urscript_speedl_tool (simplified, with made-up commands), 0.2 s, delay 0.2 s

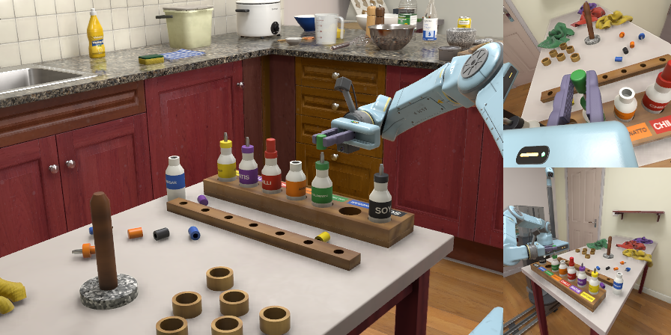R 123 340 1212, -78 4 -62, -62 0 78, 18. Camera 506, -1 31 95, 100 3 0

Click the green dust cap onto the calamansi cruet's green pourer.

speedl(in_tool([-0.036, 0.005, -0.009, 0.00, 0.00, 0.00]), a=5)
rq_move(255)
